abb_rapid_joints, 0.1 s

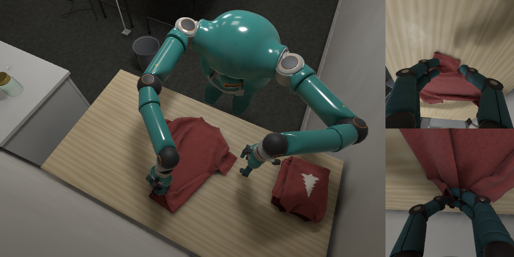R joints 119 30 -76 52 71 -85 -37, 717 -67 48, 32 -16 -93, 11 98 -14, 0, tips 0 -5 143, 12 7 145, -12 8 145. L joints 105 80 -56 109 -75 91 63, 495 213 116, 0 -18 -98, 99 11 -2, 39, tips 0 28 146, 12 -27 147, -12 -27 147. Torso joints 337. Base. Camera 823 135 950, -41 -18 -90, -43 90 1
T_ROB_R: MoveAbsJ [119.4,30.2,-76.0,51.9,71.2,-84.8,-36.6], vmax, fine, tool0;
T_ROB_R: g_MoveTo 0.0;
T_ROB_R: Set_thumb [0.0,-5.1,142.7];
T_ROB_R: Set_index [11.5,7.1,145.2];
T_ROB_R: Set_middle [-11.5,7.6,145.1];
T_ROB_L: MoveAbsJ [105.1,79.8,-56.4,109.0,-74.8,90.9,62.6], vmax, fine, tool0;
T_ROB_L: g_MoveTo 38.7;
T_ROB_L: Set_thumb [0.0,28.5,145.7];
T_ROB_L: Set_index [11.5,-27.3,146.6];
T_ROB_L: Set_middle [-11.5,-27.4,146.7];
Set_torso [337.4];
Set_base [0.0,0.0,0.0];

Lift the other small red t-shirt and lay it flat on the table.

T_ROB_R: MoveAbsJ [119.6,27.4,-77.2,49.8,69.0,-84.8,-31.7], vmax, fine, tool0;
T_ROB_R: g_MoveTo 0.2;
T_ROB_R: Set_thumb [0.0,1.6,139.6];
T_ROB_R: Set_index [11.5,0.1,142.2];
T_ROB_R: Set_middle [-11.5,1.2,142.3];
T_ROB_L: MoveAbsJ [103.3,82.8,-55.0,114.6,-73.7,89.8,58.0], vmax, fine, tool0;
T_ROB_L: g_MoveTo 38.6;
T_ROB_L: Set_thumb [0.0,28.6,145.6];
T_ROB_L: Set_index [11.5,-26.8,146.6];
T_ROB_L: Set_middle [-11.5,-27.3,146.7];
Set_base [0.1,-0.1,0.0];
